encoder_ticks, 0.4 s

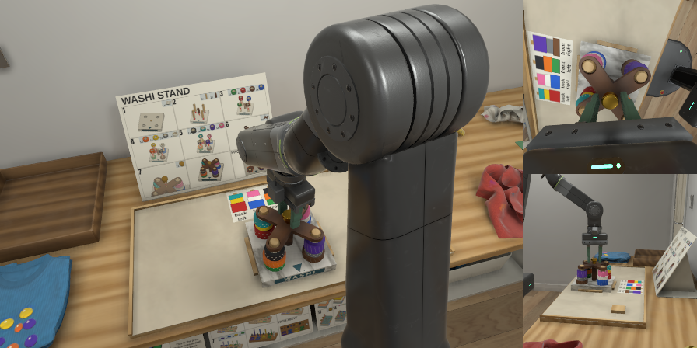R joints -9 30 95 0 55 -97, 504 8 137, 0 0 -100, -96 -28 0, 38. Torso joints 428. Base. Camera 19 176 741, 72 -16 -68, -25 -97 -3
1941,2387,3127,2050,2677,943,38,428,0,0,2048

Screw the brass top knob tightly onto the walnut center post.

1941,2387,3126,2050,2679,732,19,428,0,0,2048
